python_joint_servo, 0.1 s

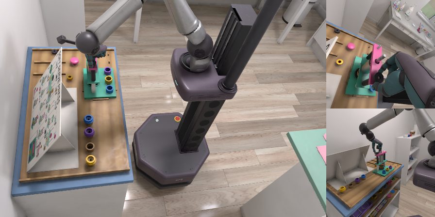R joints 17 41 44 88 -53 94 147, 523 -2 227, 1 -1 -100, -31 -95 1, 15, tips 13 26 124, 15 66 126, 7 45 63, -10 43 56, -22 42 51. Torso joints 727. Base. Camera 546 880 1116, -25 -55 -79, -97 19 17
arm.servo_j([0.293, 0.715, 0.776, 1.530, -0.924, 1.649, 2.566])
arm.gripper.move(0.015)
arm.move_thumb(0.013, 0.026, 0.124)
arm.move_index(0.015, 0.066, 0.126)
arm.move_middle(0.007, 0.045, 0.063)
arm.move_ring(-0.010, 0.043, 0.056)
arm.move_little(-0.022, 0.042, 0.051)
torso.move(0.727)
base.move(0.000, 0.000, 0.000)

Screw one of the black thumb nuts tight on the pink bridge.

arm.servo_j([0.292, 0.719, 0.777, 1.525, -0.923, 1.654, 2.561])
arm.gripper.move(0.023)
arm.move_thumb(0.014, 0.019, 0.124)
arm.move_index(0.015, 0.074, 0.126)
arm.move_middle(0.007, 0.044, 0.065)
arm.move_ring(-0.010, 0.042, 0.057)
arm.move_little(-0.022, 0.041, 0.052)
